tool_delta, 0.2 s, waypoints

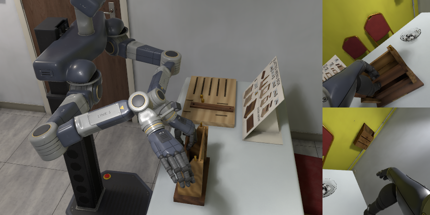R 31 708 661, 21 91 -36, 47 -42 -78, 96, tips 15 -12 123, 21 106 124, 4 106 125, -13 107 122, -28 104 102. L 69 886 977, 4 100 -1, -98 4 19, 3, tips 14 -38 124, 23 -55 125, 7 -56 125, -10 -43 56, -22 -42 51. Base. Camera 1084, -2 58 81, 100 3 0

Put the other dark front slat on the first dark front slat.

R500500500t500500500r500500500l500500500 L500500506500500500497t501484494i498509497m499509495r500501501l501500500 B500500500
